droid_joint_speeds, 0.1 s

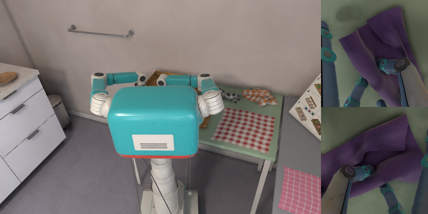R joints 76 16 -76 76 75 -84 -104, 451 2 15, 0 -1 -100, -100 2 0, 8, tips 0 -11 123, 89 0 114, 0 11 122, -91 0 113. L joints 76 39 -82 84 84 -75 -121, 501 156 18, 0 -1 -100, 100 -2 0, 7, tips 0 10 121, 83 0 119, 0 -11 121, -76 0 122. Torso joints 424. Base. Camera -897 -175 1095, 77 12 -62, 9 -99 -9

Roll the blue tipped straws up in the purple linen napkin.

[0.08, 0.03, 0.07, 0.05, 0.07, -0.09, 0.02, 1.00, 0.000, 0.000, 0.000, 0.000, 0.000, 0.000, 0.000, 0.000, 0.000, 0.000, 0.000, 0.000, 0.07, 0.06, 0.05, 0.08, 0.06, -0.09, 0.03, 1.00, 0.000, 0.000, 0.000, 0.000, 0.000, 0.000, 0.000, 0.000, 0.000, 0.000, 0.000, 0.000, 0.000, 0.000, 0.000, 0.00]
